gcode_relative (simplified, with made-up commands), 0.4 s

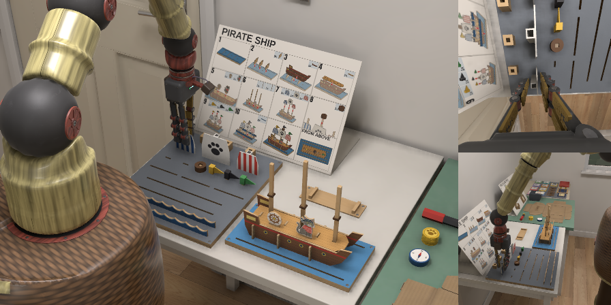R 628 294 53, 0 0 -100, -98 -20 0, 27. Base. Camera -508 -922 1207, 59 55 -59, 67 -74 -2

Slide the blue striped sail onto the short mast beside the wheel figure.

G91 G1 X0.0 Y0.0 Z0.0 A0.0 B0.0 C0.0 S12.2
